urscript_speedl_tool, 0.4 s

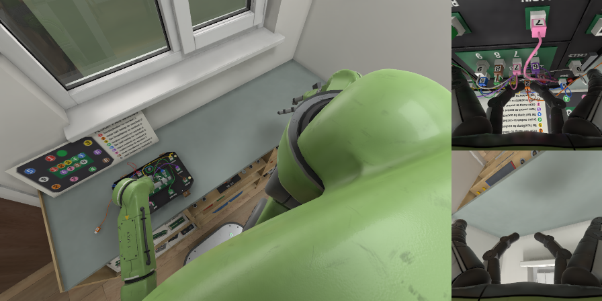R 322 580 539, -7 87 49, -99 0 -14, 126, tips 18 -98 131, 18 104 128, -18 21 146, -18 -22 147. L -337 732 242, -28 88 38, -85 -4 -53, 126, tips 18 99 131, 18 -104 128, -18 -10 146, -18 14 147. Base. Camera 789, 0 87 49, 100 0 0

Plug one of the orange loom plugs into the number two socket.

speedl(in_tool([0.000, 0.000, 0.000, 0.00, 0.00, 0.00]), a=5) # right
rq_move(0) # right
set_thumb([0.000, 0.000, 0.000]) # right
set_index([0.000, 0.000, 0.000]) # right
set_middle([0.000, 0.000, 0.000]) # right
set_ring([0.000, 0.000, 0.000]) # right
speedl(in_tool([0.005, -0.001, 0.008, 0.03, 0.02, -0.08]), a=5) # left
rq_move(0) # left
set_thumb([0.000, 0.000, 0.000]) # left
set_index([0.000, 0.000, 0.000]) # left
set_middle([0.000, 0.000, 0.000]) # left
set_ring([0.000, 0.000, 0.000]) # left
set_base([0.000, 0.000, 0.000])
